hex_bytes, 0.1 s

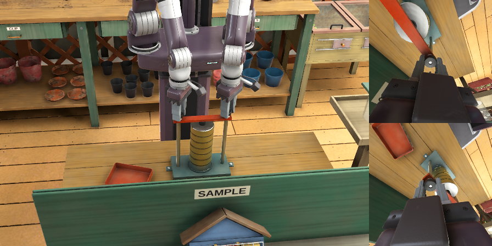R -3 905 1203, 0 100 0, 42 0 91, 29. L 169 904 1223, 0 100 0, 59 0 81, 30. Base. Camera 1168, 1 62 79, 100 -2 0

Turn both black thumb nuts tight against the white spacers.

8008008007FD7FCA2B8968058038007FF800A4087B800800800
